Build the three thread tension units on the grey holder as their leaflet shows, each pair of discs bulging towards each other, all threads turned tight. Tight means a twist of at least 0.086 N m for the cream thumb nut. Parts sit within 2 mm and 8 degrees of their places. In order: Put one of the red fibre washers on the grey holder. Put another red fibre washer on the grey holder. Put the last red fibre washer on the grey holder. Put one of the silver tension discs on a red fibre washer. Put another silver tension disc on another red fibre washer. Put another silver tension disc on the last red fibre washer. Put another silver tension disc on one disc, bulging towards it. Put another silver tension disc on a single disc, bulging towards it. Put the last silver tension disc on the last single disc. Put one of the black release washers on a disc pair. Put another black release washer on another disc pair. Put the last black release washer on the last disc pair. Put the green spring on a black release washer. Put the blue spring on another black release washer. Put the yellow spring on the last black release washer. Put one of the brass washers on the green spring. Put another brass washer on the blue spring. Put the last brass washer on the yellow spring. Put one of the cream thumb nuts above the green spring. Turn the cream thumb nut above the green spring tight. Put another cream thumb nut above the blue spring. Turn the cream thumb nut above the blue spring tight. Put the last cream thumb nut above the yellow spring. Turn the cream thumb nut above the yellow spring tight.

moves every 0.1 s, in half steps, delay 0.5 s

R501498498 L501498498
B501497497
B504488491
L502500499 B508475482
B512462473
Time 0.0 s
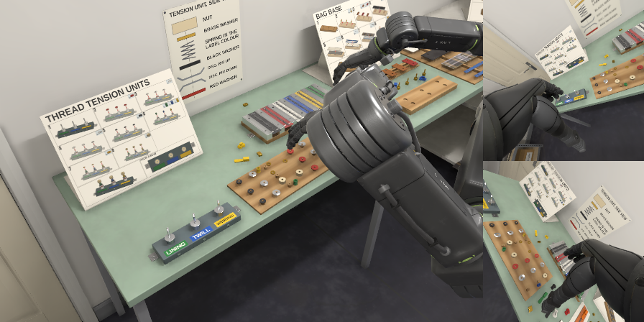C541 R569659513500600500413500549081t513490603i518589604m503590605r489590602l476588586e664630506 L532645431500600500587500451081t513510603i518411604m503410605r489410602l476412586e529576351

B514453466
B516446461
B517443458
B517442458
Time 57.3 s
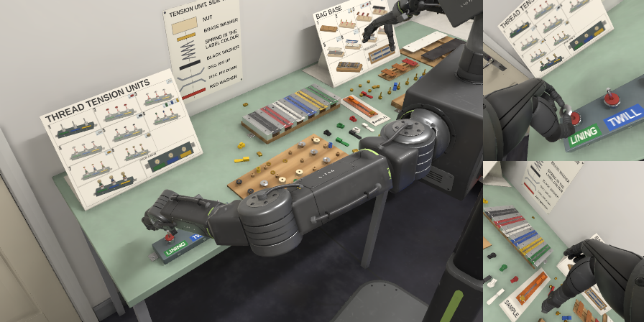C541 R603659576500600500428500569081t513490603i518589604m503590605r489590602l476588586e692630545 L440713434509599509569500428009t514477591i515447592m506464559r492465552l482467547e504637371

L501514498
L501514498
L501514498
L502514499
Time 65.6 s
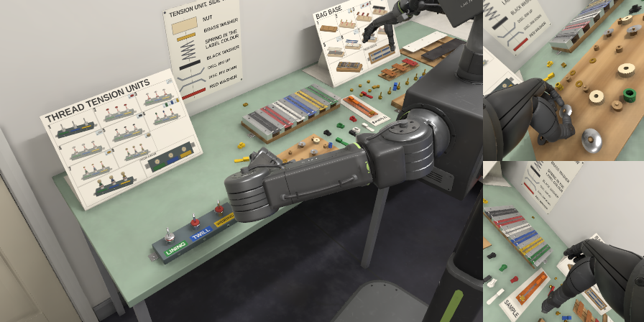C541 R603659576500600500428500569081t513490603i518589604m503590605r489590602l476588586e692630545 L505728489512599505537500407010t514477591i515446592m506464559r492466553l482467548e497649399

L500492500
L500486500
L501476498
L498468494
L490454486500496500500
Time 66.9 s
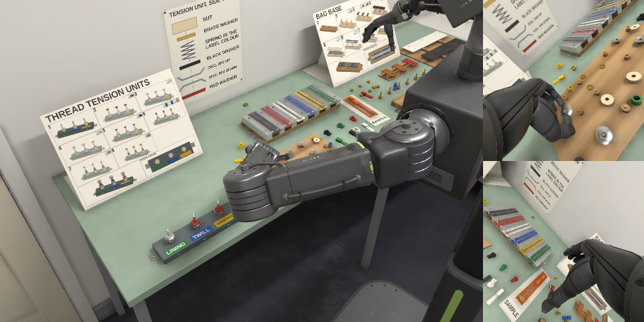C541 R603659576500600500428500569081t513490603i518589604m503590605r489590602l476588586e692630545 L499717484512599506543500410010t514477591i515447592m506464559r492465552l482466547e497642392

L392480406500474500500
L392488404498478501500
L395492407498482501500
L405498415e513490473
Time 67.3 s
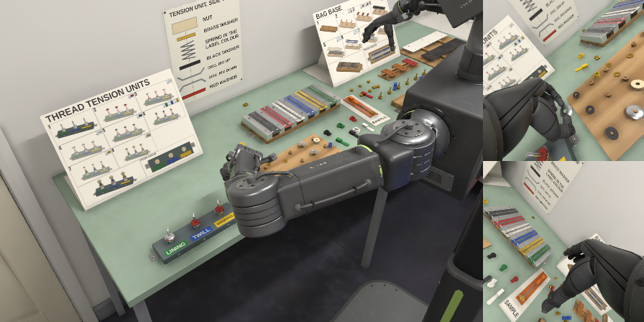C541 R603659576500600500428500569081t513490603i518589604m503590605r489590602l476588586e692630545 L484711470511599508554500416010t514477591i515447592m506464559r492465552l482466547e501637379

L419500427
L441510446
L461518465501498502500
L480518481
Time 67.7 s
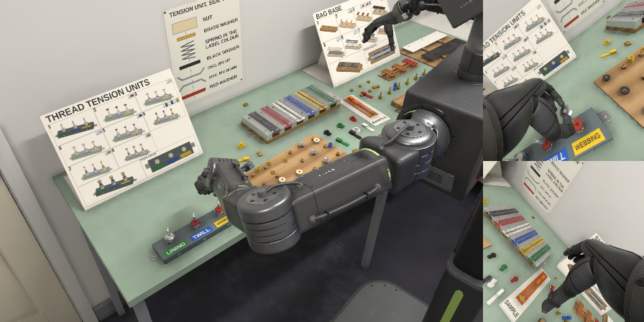C541 R603659576500600500428500569081t513490603i518589604m503590605r489590602l476588586e692630545 L468709456511599508564500423010t514477591i515447592m506464559r492465552l482466547e505636370

hold
hold
hold
hold
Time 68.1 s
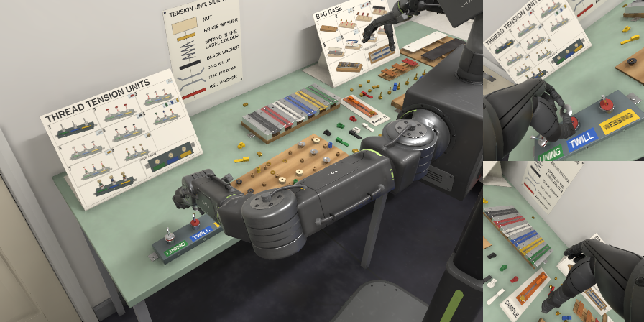C541 R603659576500600500428500569081t513490603i518589604m503590605r489590602l476588586e692630545 L457710446510599509566500425009t514477591i515447592m506464559r492465552l482466547e506635369

hold
hold
L502498501
hold
hold
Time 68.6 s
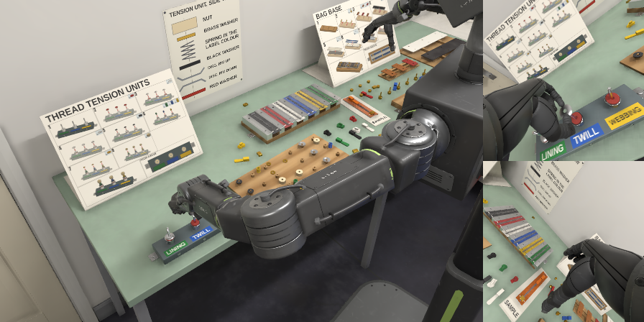C541 R603659576500600500428500569081t513490603i518589604m503590605r489590602l476588586e692630545 L456711445510599509566500425009t514477591i515447592m506464559r492465552l482466547e506636369

hold
L504498499
L504500499
L504502499
L504504499
L502506499
L502508499
L502510499
L502510499
L502512499
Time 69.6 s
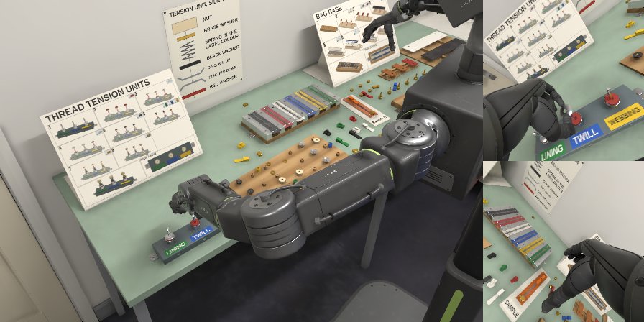C541 R603659576500600500428500569081t513490603i518589604m503590605r489590602l476588586e692630545 L456712446510599509566500425009t514477591i515447592m506464559r492465552l482466547e506636369

L502514499
L502516499
L502516499
L502514499
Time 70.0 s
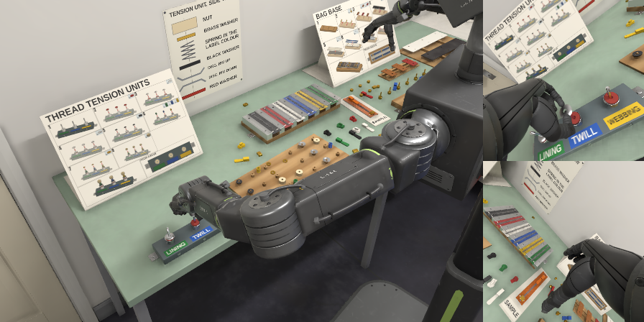C541 R603659576500600500428500569081t513490603i518589604m503590605r489590602l476588586e692630545 L456713446510599509566500425009t514477591i515447592m506464559r492465552l482466547e505636370

L502498499
hold
hold
hold
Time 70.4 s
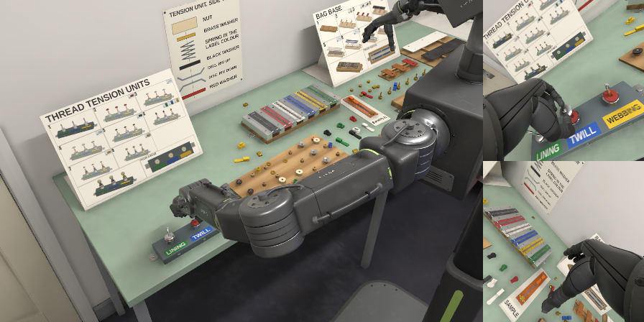C541 R603659576500600500428500569081t513490603i518589604m503590605r489590602l476588586e692630545 L456715446510599509566500425009t514477591i515447592m506464559r492465552l482466547e505637371

hold
hold
hold
L502502499
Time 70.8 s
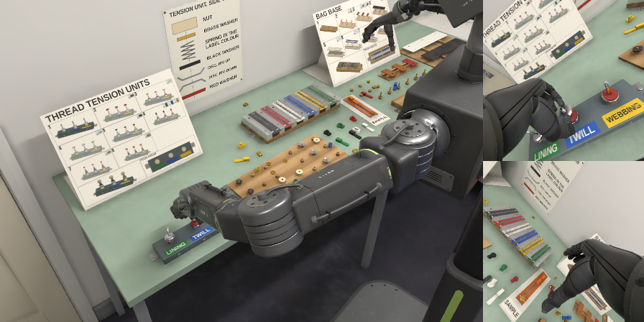C541 R602659576500600500428500569081t513490603i518589604m503590605r489590602l476588586e692630545 L456716446510599509566500425009t514477591i515447592m506464559r492465552l482466547e505637371

L502506499
L501512498
L501514498
L501516498
L502514499
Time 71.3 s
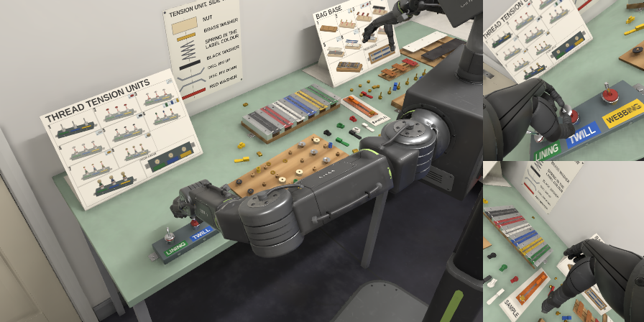C541 R603659576500600500428500569081t513490603i518589604m503590605r489590602l476588586e692630545 L456715446510599509566500425009t514477591i515447592m506464559r492465552l482466547e505637371

L502514499
L502514499
L501514498
L501512498
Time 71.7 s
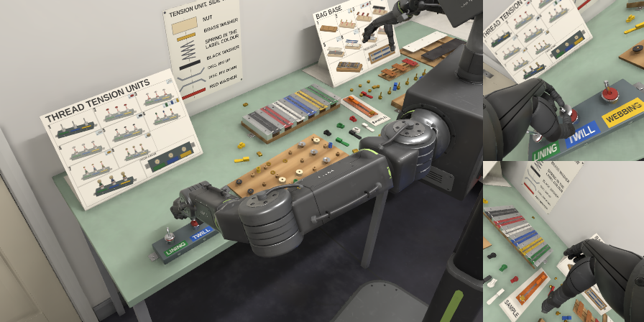C541 R603659576500600500428500569081t513490603i518589604m503590605r489590602l476588586e692630545 L456717446510599509566500425009t514477591i515447592m506464559r492465552l482466547e505637371

hold
hold
hold
Lt499499499
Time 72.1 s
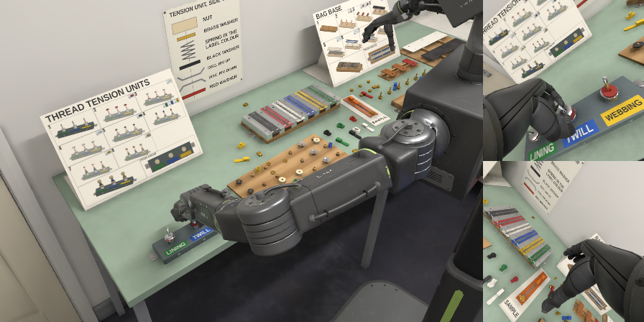C541 R603659576500600500428500569081t513490603i518589604m503590605r489590602l476588586e692630545 L456720446510599509566500425009t514477591i515447592m506464559r492465552l482466547e504638372

Lt500499499i500501500
Lt500501500i500499500
hold
Lt500502500i500498500
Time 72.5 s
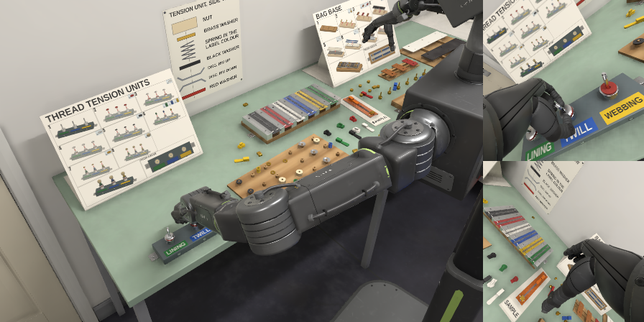C541 R603659576500600500428500569081t513490603i518589604m503590605r489590602l476588586e692630545 L456721445510599509566500425009t514477591i515447592m506464559r492465552l482466547e504638373

Lt500503500i500497500
Lt499504500i499495500m500500501r500500501
Lt500503500i499495500m500500502r500500502l500500501
Lm500500503r500501502l500501502
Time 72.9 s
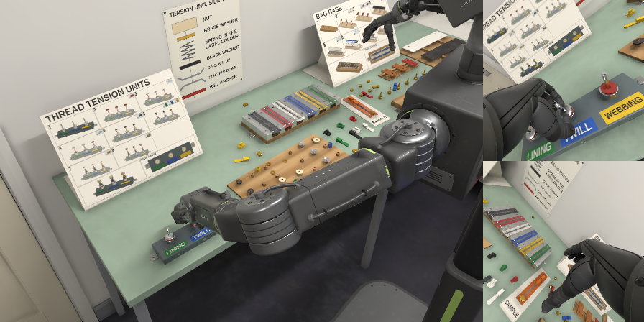C541 R603659576500600500428500569081t513490603i518589604m503590605r489590602l476588586e692630545 L456721445510599509566500425010t514478591i515447592m506464559r492465552l482466547e504638373

Li500498500r500500502l500501502
Ll500501502
L502490499r500500501
L502478499
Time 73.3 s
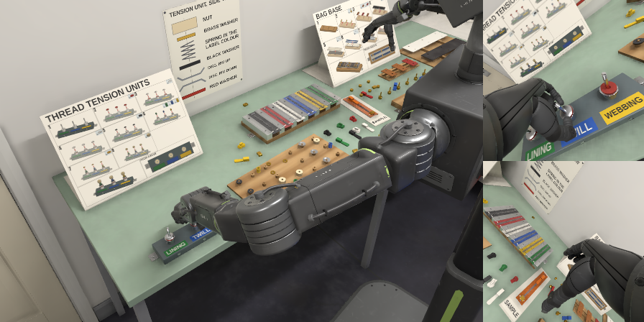C541 R603659576500600500428500569081t513490603i518589604m503590605r489590602l476588586e692630545 L456721445510599509566500425016t514481591i514442592m506464560r492466553l482466547e504638373

L502452499
L504424499
L524414512500502500500t500501500i500498500
L556420528500504500500
L590444547500506500500
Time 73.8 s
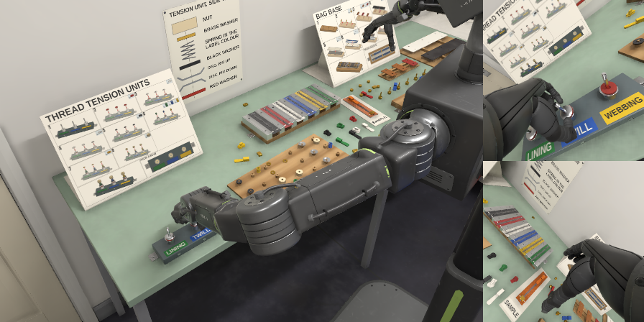C541 R603659576500600500428500569081t513490603i518589604m503590605r489590602l476588586e692630545 L456720446510599509566500425018t514482591i514440592m506464562r492466555l482467550e504638372

L615468561500510500500
L627490568500512500500
L632506570500512500500
L632522570499512498500e476506540
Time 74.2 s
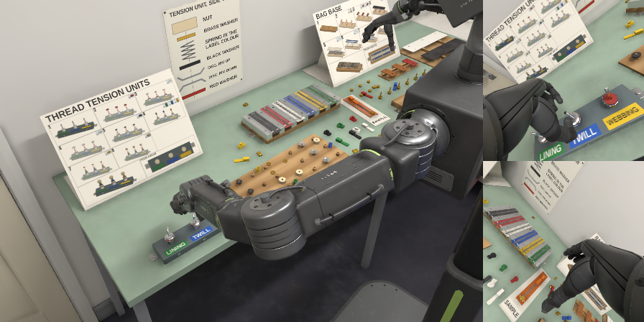C541 R603659576500600500428500569081t513490603i518589604m503590605r489590602l476588586e692630545 L459709447510599509566500425019t514483591i514438592m506464562r492466555l482467550e507636368

L630532569501512498500
L629544567501514498500
L627550566502514499500
L622554563502512499500
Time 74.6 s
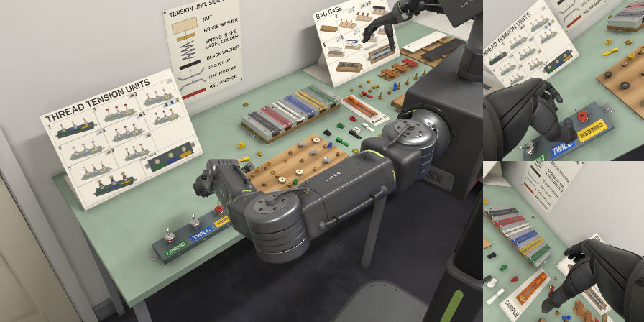C541 R603659576500600500428500569081t513490603i518589604m503590605r489590602l476588586e692630545 L477706457510599508562500421020t514483591i514438592m506464562r492466555l482467550e507636368

L610552558502510499500
L593544548e480540570
L571532536
L546520522
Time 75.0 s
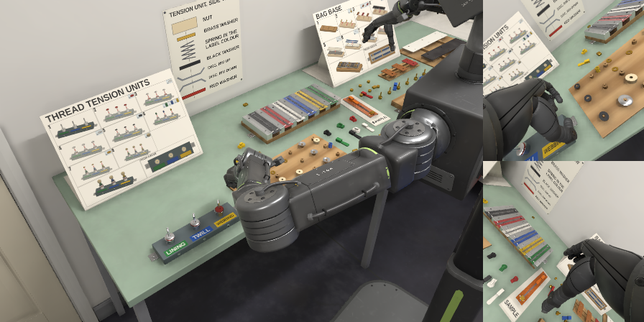C541 R603659576500600500428500569081t513490603i518589604m503590605r489590602l476588586e692630545 L496712468511599507556500417020t514483591i514438592m506464562r492466555l482467550e502638376

L526510511500502500500
hold
hold
hold
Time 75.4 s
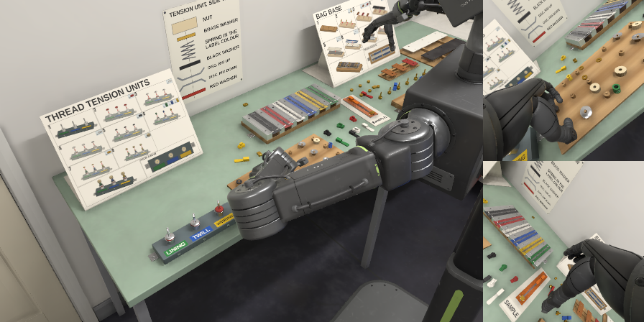C541 R603659576500600500428500569081t513490603i518589604m503590605r489590602l476588586e692630545 L511719477511599507553500415020t514483591i514438592m506464562r492466555l482467550e499645387

hold
hold
hold
L499500496
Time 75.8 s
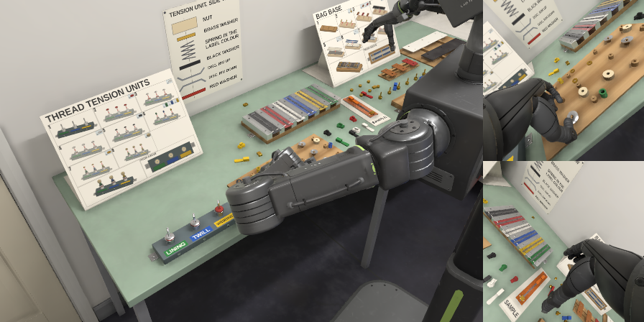C541 R603659576500600500428500569081t513490603i518589604m503590605r489590602l476588586e692630545 L514720478511599507552500415020t514483591i514438592m506464562r492466555l482467550e498646390

hold
L499500496
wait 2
L499506498
L499514498
L499528498
L499536498
L501536498
L502530499
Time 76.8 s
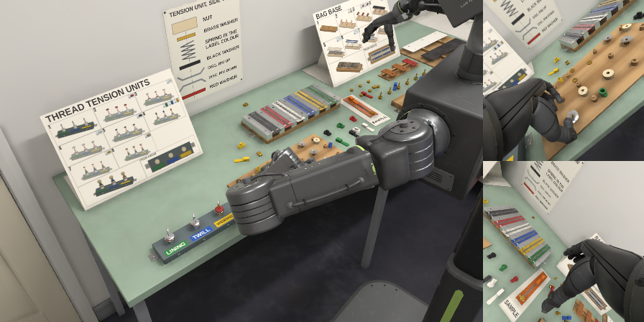C541 R603659576500600500428500569081t513490603i518589604m503590605r489590602l476588586e692630545 L514720478511599507552500415020t514483591i514438592m506464562r492466555l482467550e498646390

L502520499
hold
hold
Lt500497500i500503500
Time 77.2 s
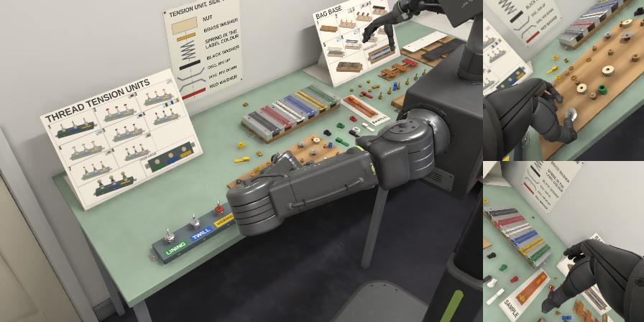C541 R603659576500600500428500569081t513490603i518589604m503590605r489590602l476588586e692630545 L514725478511599507552500415020t514483591i514438592m506464562r492466555l482467550e498649391

Lt500495500i500505500
Li500505500
Li500505500
Li501505500
